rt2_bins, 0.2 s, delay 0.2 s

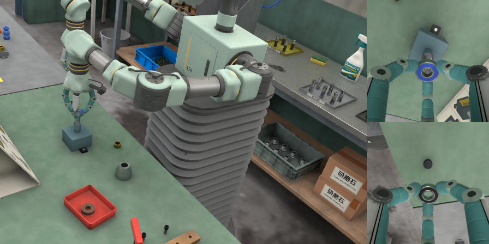R 442 -296 177, 0 0 -100, 81 -58 0, 26, tips 0 -20 146, 19 11 146, -18 10 146. L 513 -73 135, 0 0 -100, 50 87 0, 30, tips 0 22 145, 20 -13 146, -20 -12 145. Base. Camera 942 969 874, -54 -64 -54, -82 55 18

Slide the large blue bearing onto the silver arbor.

0 128 128 128 128 128 128 235 128 128 128 128 128 128 128 128 128 128 128 122 128 128 128 227 128 128 128 128 128 128 128 128 128 128 128 128
